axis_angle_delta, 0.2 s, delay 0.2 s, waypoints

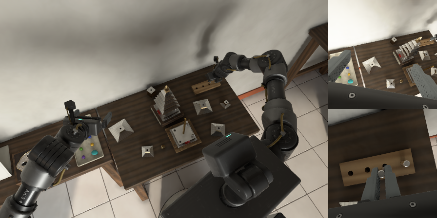R 591 -550 867, 36 -11 -93, -27 -96 1, 10. L 554 163 1316, 55 -52 -65, -69 -73 0, 110. Base. Camera 73 197 2095, 38 -28 -88, -62 -79 -2

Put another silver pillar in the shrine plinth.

right position: -6.1 5.1 4.1; rotation: 0.00 0.02 1.00 8.8; gripper: 0.0
left position: -0.1 0.0 0.0; rotation: -0.27 -0.05 -0.96 0.5
base: -0.1 0.0 0.1
